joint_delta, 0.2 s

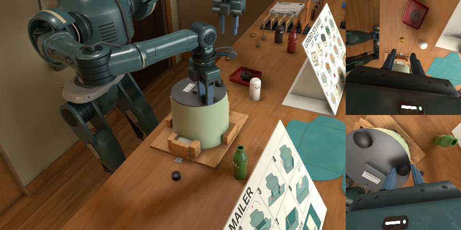R joints 95 25 -93 87 -85 89 8, 496 -84 189, 0 1 -100, 81 -59 0, 38. L joints 113 58 -103 109 -76 93 -41, 427 267 255, 0 1 -100, 100 -1 0, 38. Torso joints 394. Base. Camera 882 -836 761, -45 66 -60, 86 50 -10

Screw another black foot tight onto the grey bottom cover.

R492501510501492505194500 L500500500500500500500500
